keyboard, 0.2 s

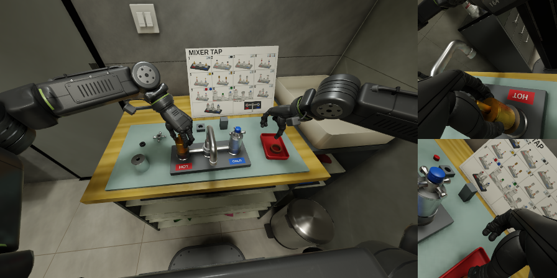R 210 333 340, 0 100 0, -39 0 92, 49, tips 12 8 105, 20 70 106, 6 70 105, -8 34 56, -18 33 50. L -90 341 296, 0 100 0, -84 0 54, 32, tips 13 -16 105, 20 -61 105, 5 -60 106, -8 -34 55, -18 -33 50. Base. Head -6 48. Camera 445, 0 74 67, 100 0 0

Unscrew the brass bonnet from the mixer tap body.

R> x1 L> q14 x16 thumb 0 3 0 index 0 1 0 middle 0 1 0
